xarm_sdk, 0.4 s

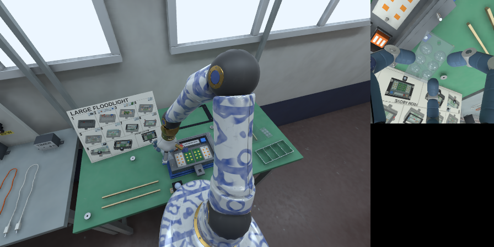R 405 116 916, 2 21 -98, -28 94 20, 47, tips 0 -34 135, 25 16 134, -26 16 134. Base. Camera 13 128 1605, 61 -19 -77, -29 -96 0
arm.set_servo_cartesian([405.3, 115.9, 916.4, 168.7, 4.5, -164.4])
arm.set_gripper_position(280)
arm.move_thumb(0.0, -33.9, 134.7)
arm.move_index(25.4, 16.2, 133.8)
arm.move_middle(-25.6, 16.2, 134.0)
base.move(0.0, 0.0, 0.0)

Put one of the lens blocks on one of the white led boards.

arm.set_servo_cartesian([396.0, 50.4, 882.5, 166.2, 0.6, -178.0])
arm.set_gripper_position(192)
arm.move_thumb(0.0, -29.2, 133.2)
arm.move_index(23.8, 13.4, 132.8)
arm.move_middle(-24.0, 13.5, 132.9)
base.move(-0.1, 0.1, 0.0)
